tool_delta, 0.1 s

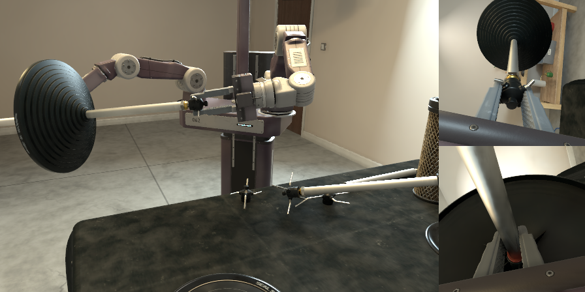R -439 229 923, 37 -4 -93, 14 99 1, 22. L -57 177 848, -99 15 1, 15 99 -4, 28. Camera 465, 0 32 95, 100 0 0

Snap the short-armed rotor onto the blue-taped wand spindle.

R499498500501500501478 L503499509500500500491
